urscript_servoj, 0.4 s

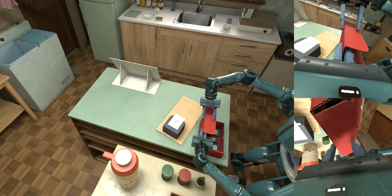R joints 99 19 -86 62 -57 85 -41, 540 -21 1091, -15 50 -85, -98 2 19, 47. L joints 66 36 -61 70 -37 66 -76, 557 65 1053, -4 -98 -18, -100 3 4, 8. Torso joints 388. Base. Camera 721 681 1945, 20 -65 -74, -96 -28 -1
servoj([1.7321, 0.3402, -1.5008, 1.0862, -0.9996, 1.4916, -0.7123]) # right
rq_move(145) # right
servoj([1.1581, 0.6199, -1.0719, 1.2212, -0.6540, 1.1510, -1.3244]) # left
rq_move(237) # left
set_torso([0.388])
set_base([0.000, 0.000, 0.0000])

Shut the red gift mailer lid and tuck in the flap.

servoj([1.7257, 0.3357, -1.5042, 1.0823, -0.9989, 1.4948, -0.7153]) # right
rq_move(149) # right
servoj([1.1576, 0.6340, -1.0760, 1.2362, -0.6611, 1.1345, -1.3084]) # left
rq_move(239) # left
set_base([0.000, 0.000, 0.0001])
